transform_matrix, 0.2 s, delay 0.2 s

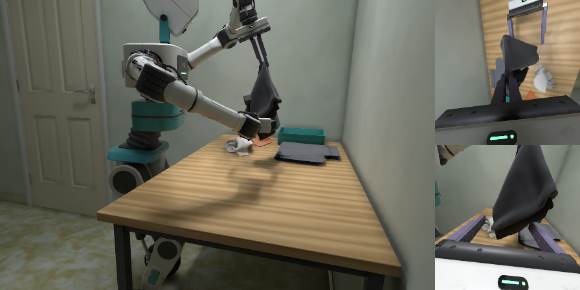R 453 -130 962, 11 99 -9, 99 -11 0, 124. L 485 -45 1181, 37 -3 -93, -93 7 -37, 8. Base. Camera 411 -1249 1120, -9 97 -22, 100 9 2
right matrix: 0.009 0.994 0.106 0.453 0.087 -0.107 0.990 -0.130 0.996 0.000 -0.087 0.962; gripper: 0.124
left matrix: -0.073 -0.925 0.373 0.485 -0.997 0.067 -0.028 -0.045 0.001 -0.374 -0.928 1.181; gripper: 0.008
base: 0.000 0.000 0.000

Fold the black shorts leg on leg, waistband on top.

right matrix: 0.008 0.994 0.108 0.418 0.087 -0.108 0.990 -0.121 0.996 0.001 -0.088 0.968
left matrix: -0.073 -0.924 0.374 0.485 -0.997 0.067 -0.029 -0.045 0.002 -0.375 -0.927 1.182; gripper: 0.005
